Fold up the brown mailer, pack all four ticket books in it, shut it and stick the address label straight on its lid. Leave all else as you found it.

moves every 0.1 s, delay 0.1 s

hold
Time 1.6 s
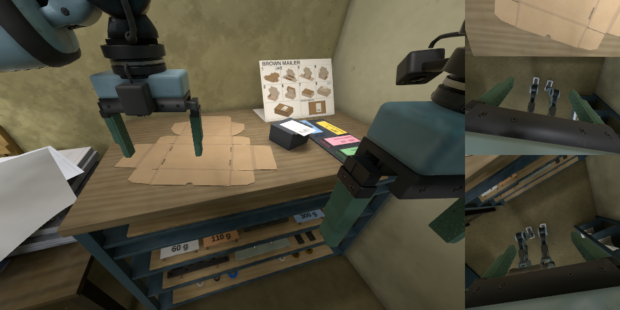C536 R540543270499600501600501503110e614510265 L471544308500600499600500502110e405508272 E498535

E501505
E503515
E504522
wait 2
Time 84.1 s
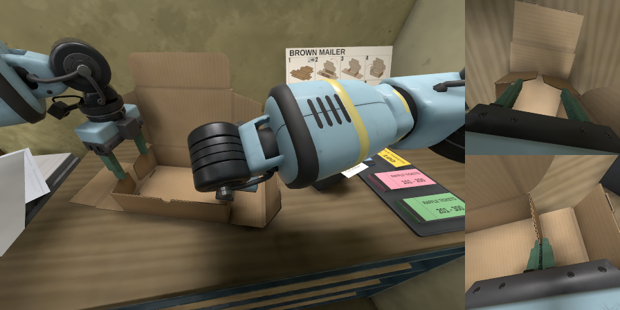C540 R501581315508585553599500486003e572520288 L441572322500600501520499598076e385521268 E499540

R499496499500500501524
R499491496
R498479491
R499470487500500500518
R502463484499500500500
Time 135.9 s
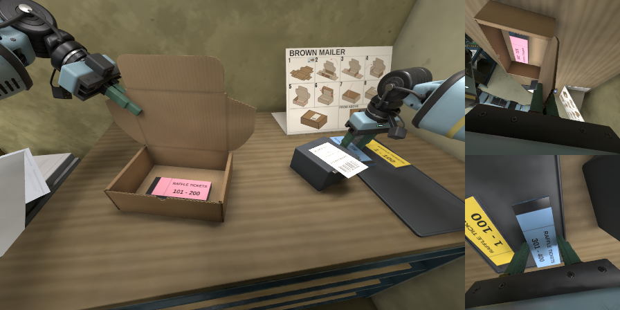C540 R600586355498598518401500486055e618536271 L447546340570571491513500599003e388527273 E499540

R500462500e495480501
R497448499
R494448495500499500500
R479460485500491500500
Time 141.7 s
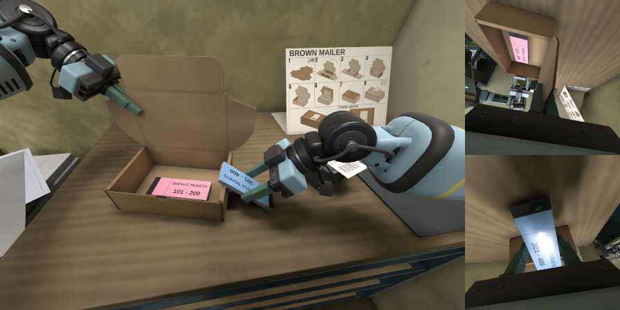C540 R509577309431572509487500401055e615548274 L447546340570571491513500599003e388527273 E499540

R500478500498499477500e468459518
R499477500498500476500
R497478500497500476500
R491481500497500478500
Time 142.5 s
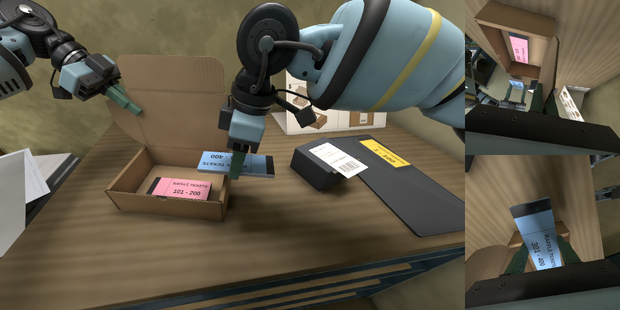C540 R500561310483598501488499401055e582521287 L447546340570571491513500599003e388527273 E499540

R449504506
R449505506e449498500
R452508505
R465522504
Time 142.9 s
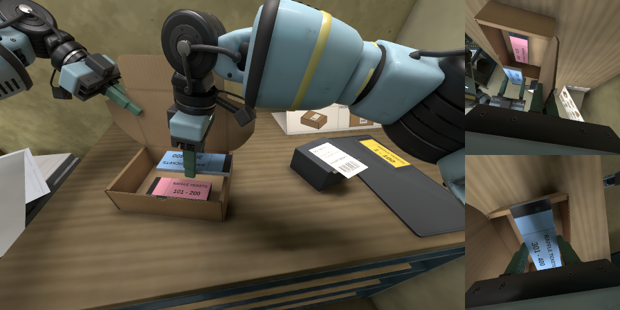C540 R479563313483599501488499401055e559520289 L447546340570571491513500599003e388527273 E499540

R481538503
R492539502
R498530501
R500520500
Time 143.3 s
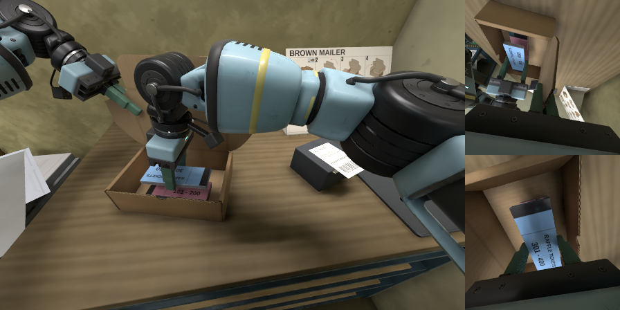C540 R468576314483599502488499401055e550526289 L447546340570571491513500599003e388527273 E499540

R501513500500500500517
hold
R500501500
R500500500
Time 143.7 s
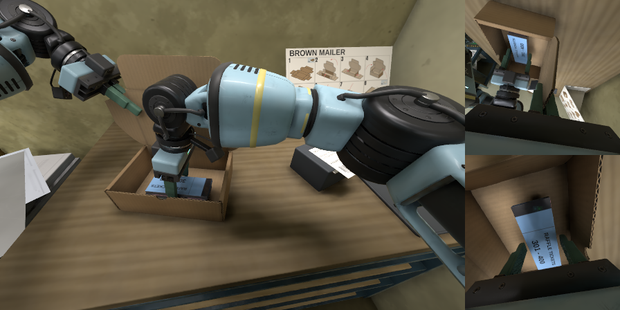C540 R468582314483598502488500401072e551530290 L447546340570571491513500599003e388527273 E499540

hold
hold
R500481500
R502462500
R514454498
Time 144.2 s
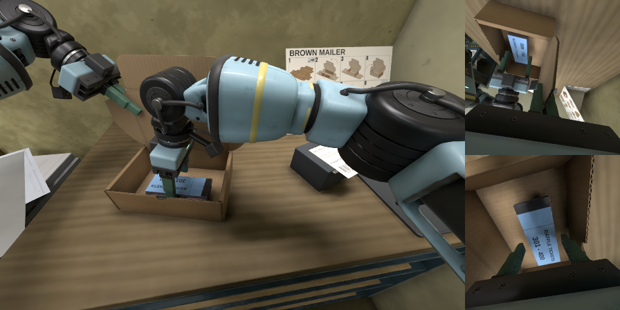C540 R468576314482598502488500401072e550528290 L447546340570571491513500599003e388527273 E499540

R530459496500500500504
R546475495
R556492494
R560500493e559499496
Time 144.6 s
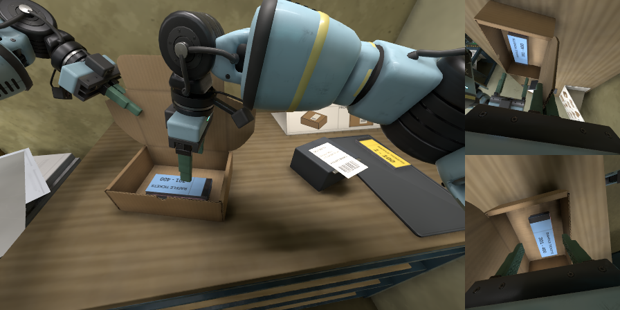C540 R483562312482598503488500401076e562520289 L447546340570571491513500599003e388527273 E499540

R561500493
R561500493500504499500
R562500494499509499500
R561498496499513500500
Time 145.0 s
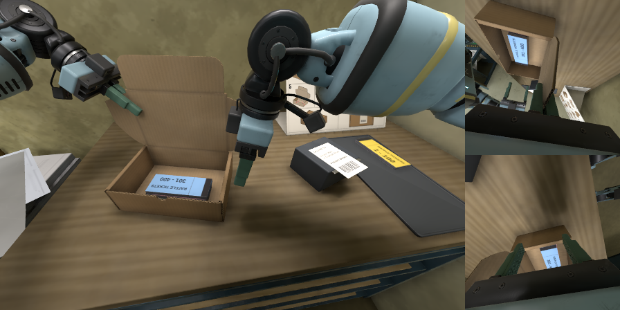C540 R509562309483598504483501401076e587521285 L447546340570571491513500599003e388527273 E499540

R561498500499516500500e551502475
R559499509500518499500e543502475
R557500517500518499500e536505477
R556501523499517500500e530507479
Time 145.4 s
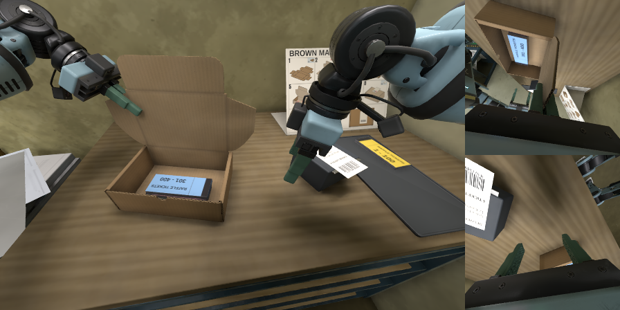C540 R535561311484598508460500408076e609522275 L447546340570571491513500599003e388527273 E499540

R555501527500517500500
R554501528500517500500
R554500527500517500500
R554500527500517499500
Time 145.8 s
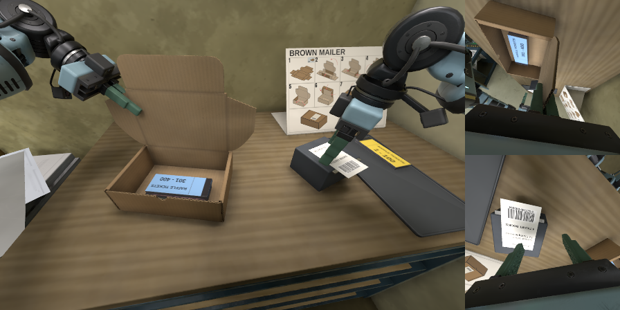C540 R559562322486598511438499422076e621526266 L447546340570571491513500599003e388527273 E499540

R554501527500517499500e510503490
R554501528500517499500e507500492
R554500528501517500500
R554500528501518500500
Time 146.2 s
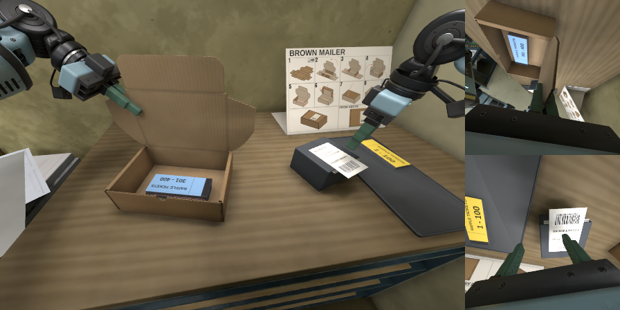C540 R583562333489599513420499440076e625527262 L447546340570571491513500599003e388528273 E499540

R554501527500518500500
R554500528500517499500
R553502528501517499500
R549510526501516499500
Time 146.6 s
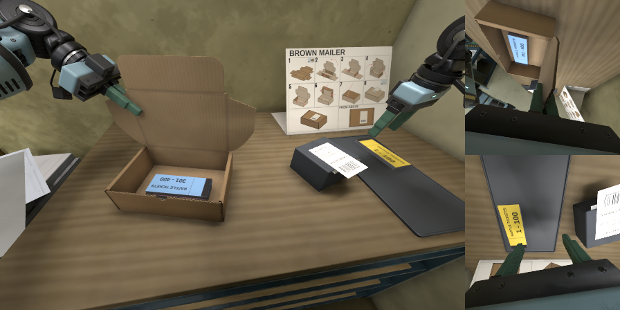C540 R607562345493599515407499463076e625528263 L447546340570571491513500599003e388527273 E499540

R543520522501514499500
R526523514501508499500
R509521507
R500512502
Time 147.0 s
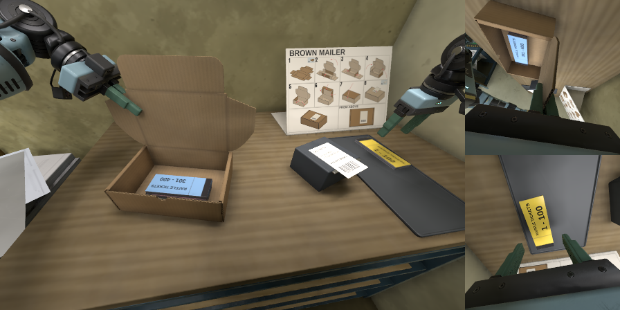C540 R623570352496599517402500479076e621531267 L447546340570571491513500599003e388527273 E499540

R499504500500500500500
hold
hold
R502517501500499500500
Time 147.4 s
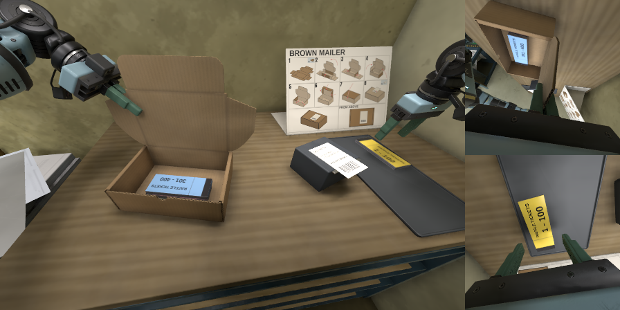C540 R623572352496598517402500479076e621532267 L447546340570571491513500599003e388527273 E499540

R504533501e505511497
R504534500500499500500
R501524500
R499516500
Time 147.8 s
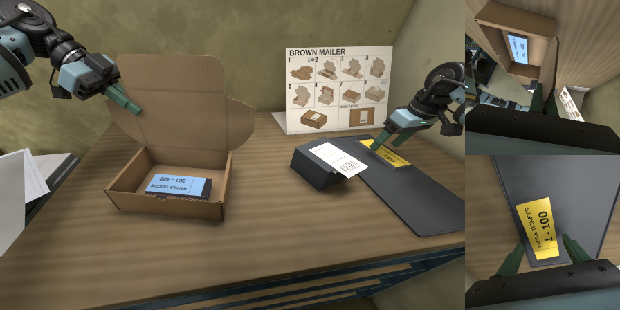C540 R624584352496599517403500477076e623535267 L447546340570571491513500599003e388527273 E499540

R500511500
hold
hold
hold
R500503500500500500472
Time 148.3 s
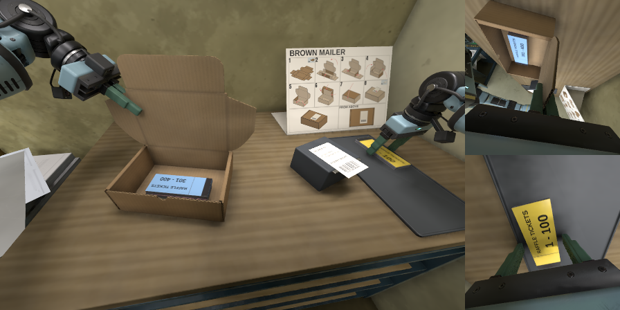C540 R624587352497598517403501477076e624537266 L447546340570571491513500599003e388527273 E499540

hold
hold
R499503500499500501500
hold
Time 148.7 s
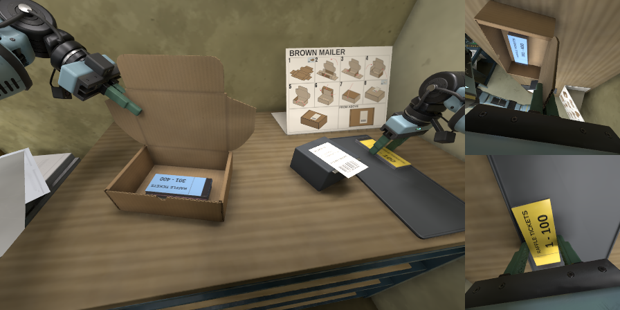C540 R624587352497598518403501477056e624537266 L447546340570571491513500599003e388527273 E499540

hold
R499503500499500501490
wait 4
R499484500
R499464500
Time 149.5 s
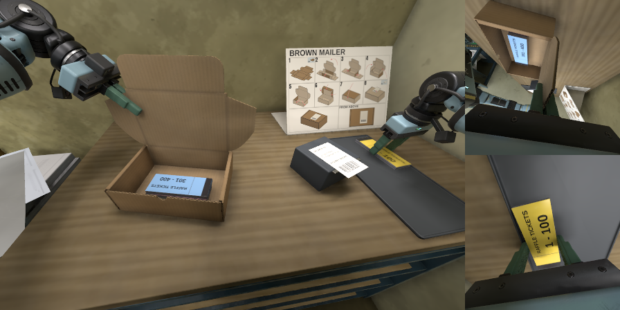C540 R624587352497598518403501477055e624537266 L447546340570571491513500599003e388527273 E499540

R498446499
R494444496500499500500
R478457489500493499500
R461476480500487499500
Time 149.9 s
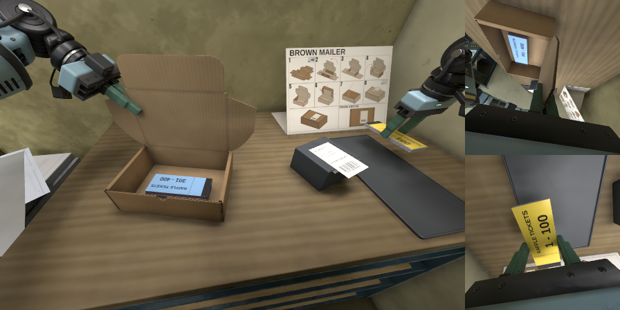C540 R623568352495598517403500477055e621530267 L447546340570571491513500599003e388527273 E499540

R451491475500484500500e513495486
R447497473499483501500
R446501473499483501500
R446501473499483500500
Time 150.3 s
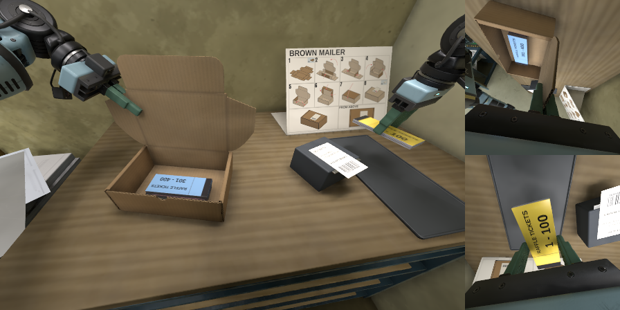C540 R603561342493598516410501456055e625527262 L447546340570571491513500599003e388527273 E499540

R445501472499483500500
R444501472499482501500
R445502473500482501500e494497506
R445501473500483501500e491494508
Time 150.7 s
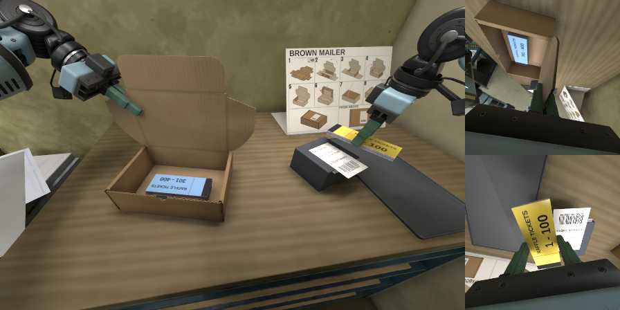C540 R580561331489599513424501435055e625528262 L447546340570571491513500599003e388527273 E499540

R445501473499483500500
R445500473499483500500
R445500472499483501500
R446501473500483501500
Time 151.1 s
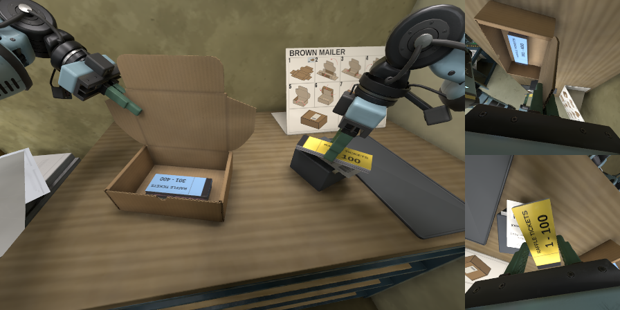C540 R556561320486599510443501418055e620525267 L447546340570571491513500599003e388527273 E499540

R446501475500483500500e474493519
R445501477500483500500e468489520
R443501486500483500500
R441502496499483501500
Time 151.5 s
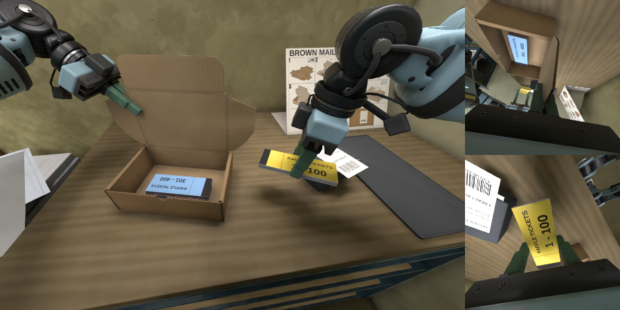C540 R532561309484599506466501406055e609522275 L447546340570571491513500599003e388527273 E499540

R440503502499486501500
R441502505500490500500
R441501507501495500500e446495514
R440501507e443495510
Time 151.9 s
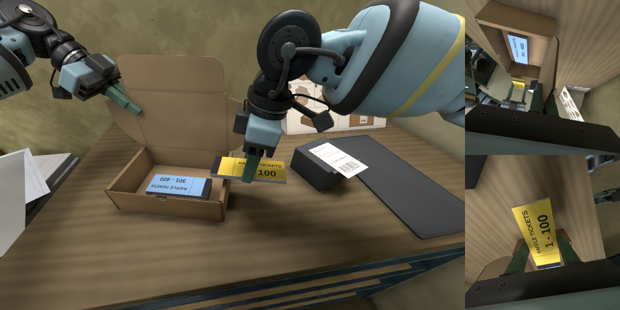C540 R506562309483599502486499401055e587521286 L447546340570571491513500599003e388527273 E499540

R440500507e442497506
R442503507e442499502
R448514507
R458525506
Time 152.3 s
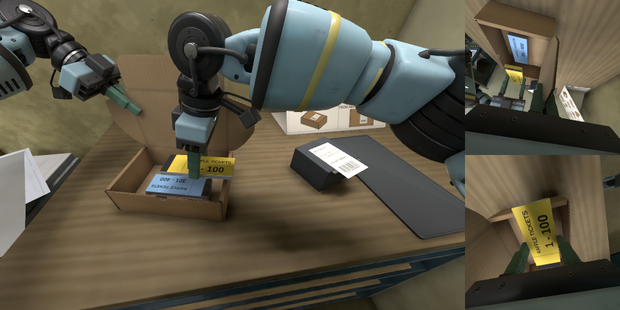C540 R480563312483599501488499401055e561520289 L447546340570571491513500599003e388527273 E499540

R476531504
R492531502
R500523502
R502513501500500501517
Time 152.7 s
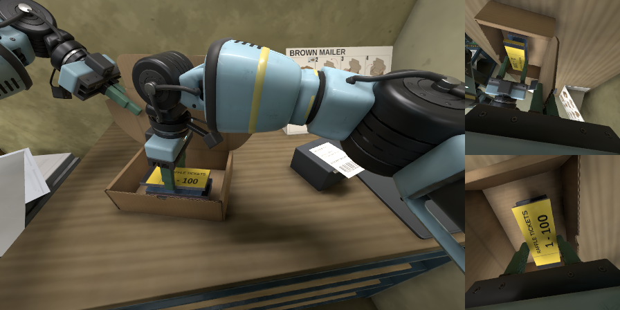C540 R468575314483599502488500401055e550526289 L447546340570571491513500599003e388527273 E499540

R501506500500500500500
hold
hold
hold
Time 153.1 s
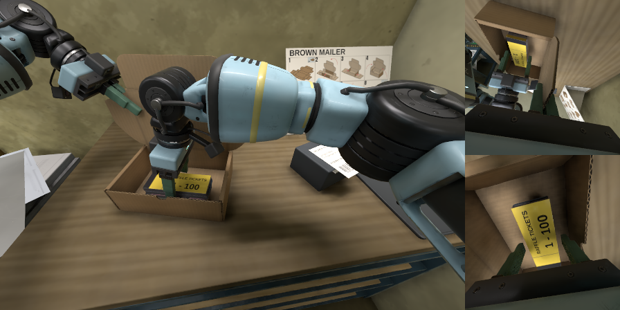C540 R468579314483599502488500401072e550528290 L447546340570571491513500599003e388527273 E499540

hold
hold
hold
R501500501
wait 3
R499484499
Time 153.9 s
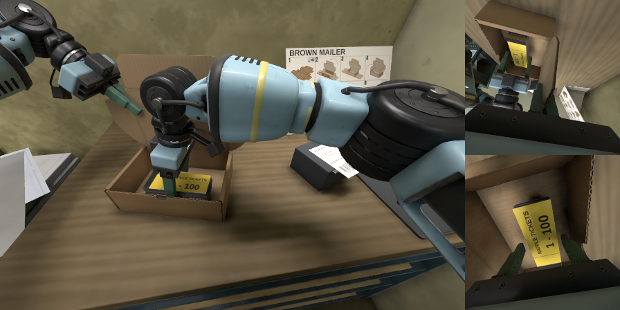C540 R469579314483599502488500401072e551528290 L447546340570571491513500599003e388527273 E499540

R500467498
R504457498500500502500
R511456497500500503500
R524461496501500507500
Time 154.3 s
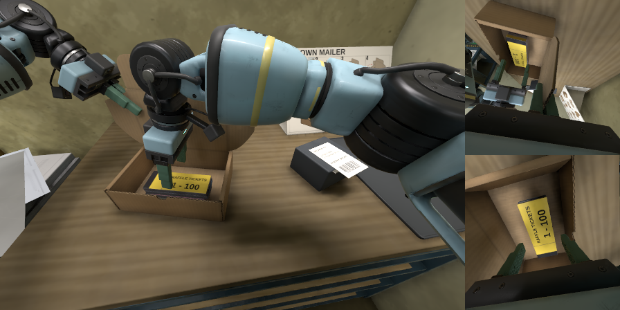C540 R469567314482598502488500401072e551523289 L447546340570571491513500599003e388527273 E499540

R535468494501500511460
R542472495501500512460
R543474495501500512460e560500494
R542474495501500512460e559503490
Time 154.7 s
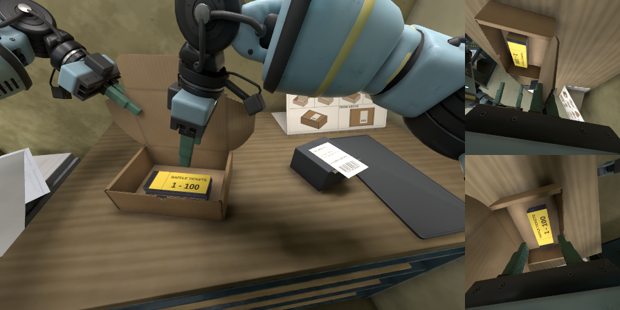C540 R483552312469595504488500401052e571519288 L447546340570571491513500599003e388527273 E499540

R543475497501500512500e554506488
R543478505500499512500e550510486
R543480513501499513500
R541483520501500513500
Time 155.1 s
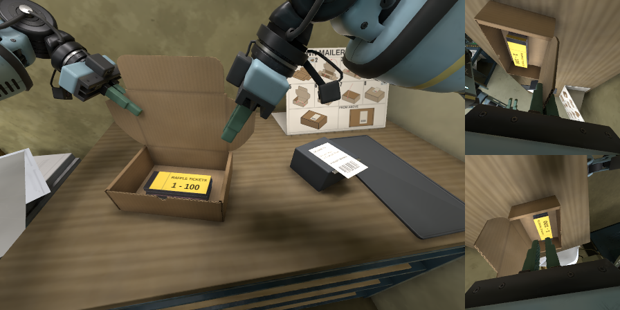C540 R501541311452587506488500401012e595521283 L447546340570571491513500599003e388528273 E499540

R538486527501500513500
R527492537501500513500
R514497544501500513500
R502503547501500513500
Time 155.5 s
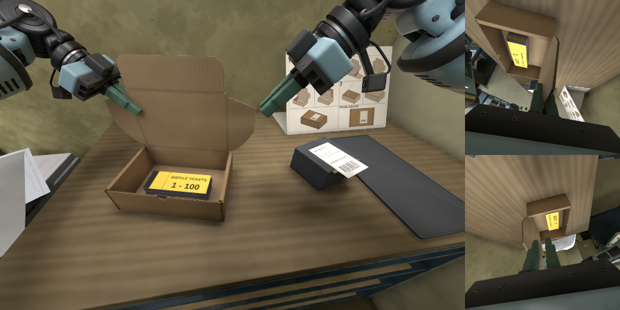C540 R517535322435576508488500401012e607529278 L447546340570571491513500599003e388527273 E499540

R493509545501500512500
R483517530501500507500
R476522512
R480518494
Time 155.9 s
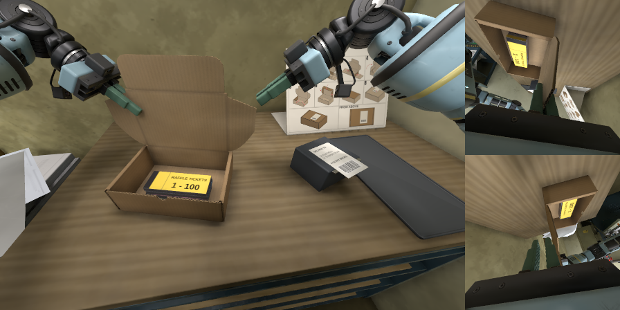C540 R516539340424565509488499401012e602536282 L447546340570571491513500599003e388527273 E499540

R488511482500501500508e508504496
R493504479e510500495
R492501482500500500527e506499497
R487501487e500499500
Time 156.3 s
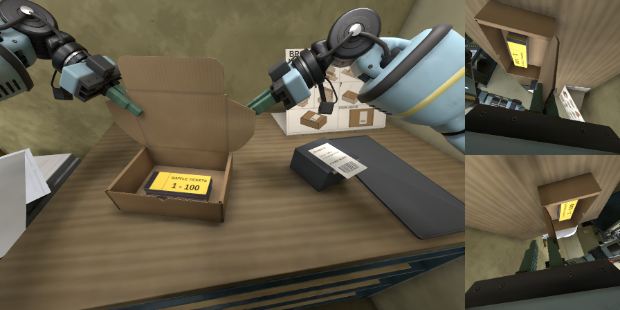C540 R509545335424564510487500401020e603539282 L447546340570571491513500599003e388528273 E499540

R481501491500499500521
R475501495
R473500498500500500506
R472500503
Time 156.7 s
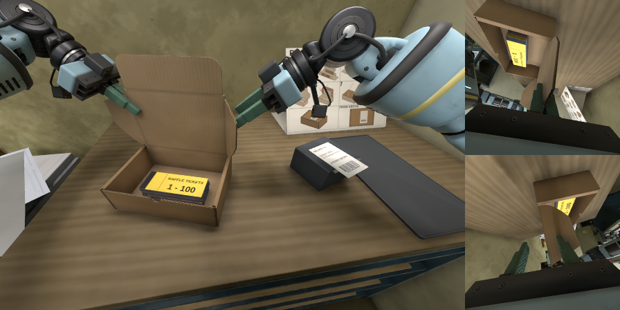C540 R503544331424564509488500401055e601538283 L447546339570571490515500599003e388527273 E499540

R472500505500500500493
R478500506
R484500507500501500471
R491500507
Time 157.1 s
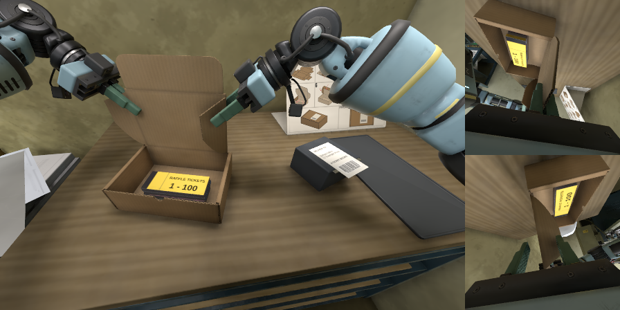C540 R492544333424565508489500401053e592536287 L447546340570571490513500599003e388527273 E499540

R496500505501500500474
R501501503
R503502501
R503502501
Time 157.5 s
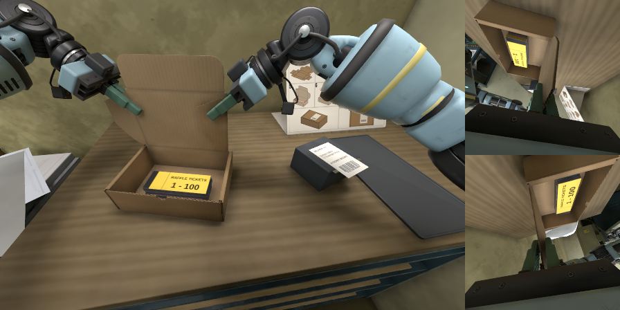C540 R490544335424564509488500401013e589536288 L447546340570571491513500599003e388527273 E499540

R502501501
hold
hold
R500499500500501500487 L498498500500500500513
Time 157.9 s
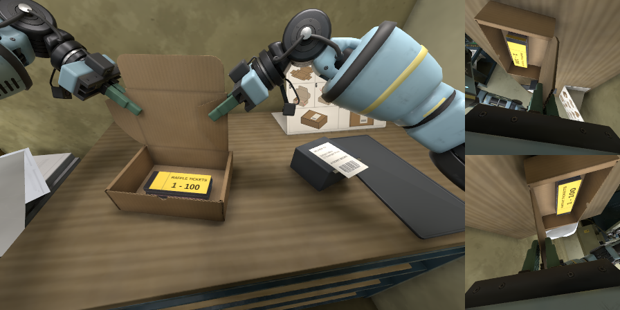C540 R490545335424564509488500401013e590537288 L447546340570571491513500599003e388527273 E499540

R499497500 L494495501500500499500
R499497501 L485485501500500495500
L476476502499499492500
L469470505499499494500
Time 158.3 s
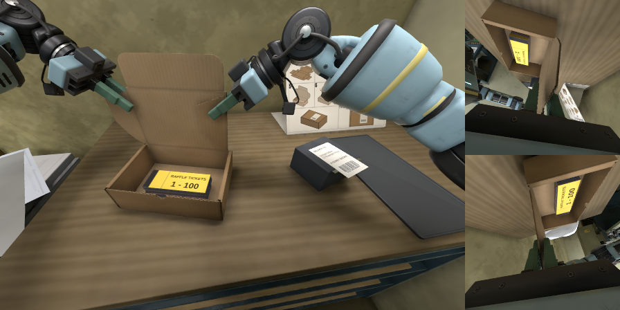C540 R490544335424565509488500401007e589536288 L443541340573567491512500599016e388527273 E499540

L468471509500500497496
L476485520503497499500
L487506529505494500500
L499527520501499501500
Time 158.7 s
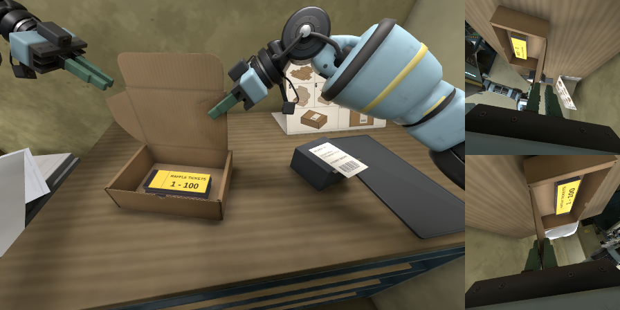C540 R490544335424565510488500401007e589536288 L431533347577564495508497600012e394523276 E499540

L507539503496504501500
L506530489496504501500
L502513480499502500508
L501503478e469504480
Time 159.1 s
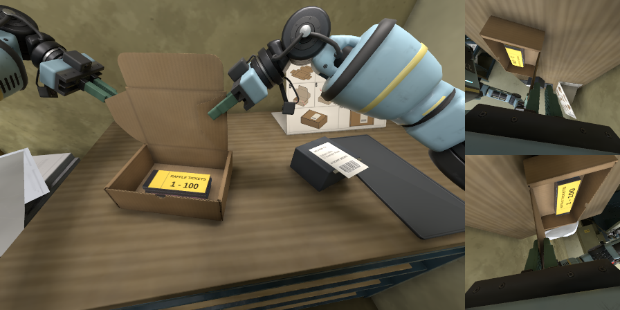C540 R490544335424565509488500401007e589536287 L433545347576564491511500599012e395528277 E499540

L505502480500500500522
L510501484
L515501487500501501522
L521501491
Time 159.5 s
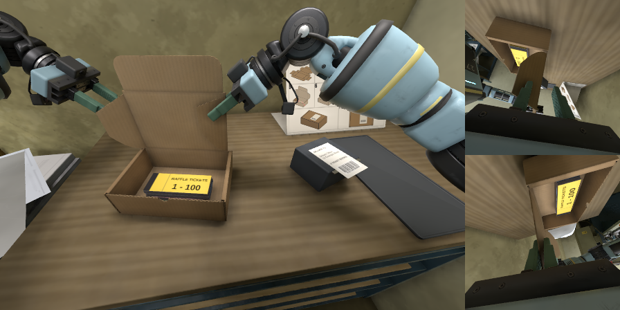C540 R490545334424565507491501400007e589536288 L435546339576564492511500599046e384531270 E499540

L525500494500500500507
R500499502500503501500 L527500496
L527499499500500500492
R499500500 L522500502
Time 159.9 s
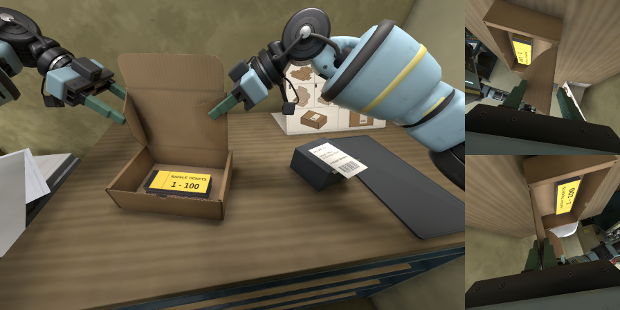C540 R490545335424565509488500401007e589536288 L446546337576564491511500599061e383531270 E499540

L516500504500500500470
L509500504
L505500504500500499474
L500501503
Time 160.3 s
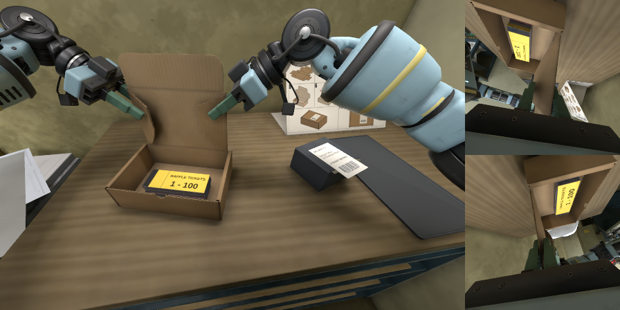C540 R490545335424564509488501401007e589536288 L451546338576564491512500599024e386531272 E499540

L498502501500500500492
L497500500
L498497499
L498494500
